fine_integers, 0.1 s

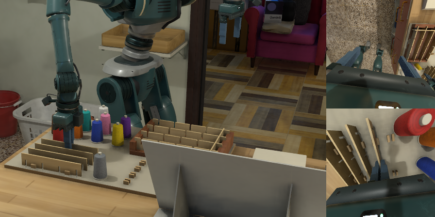R 138 -634 43, 1 0 -100, -21 98 0, 3. L 410 -75 323, 0 0 -100, 0 -100 0, 110. Base. Camera 1154 -1819 772, -47 81 -36, 86 51 3
13771,-63354,4252,-3275,31182,9,326,40986,-7534,32348,31413,29,2,11000,0,0,0

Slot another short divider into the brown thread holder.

13771,-63353,5052,-3304,31188,0,45,40985,-7538,32350,31412,28,3,11000,0,-6,1
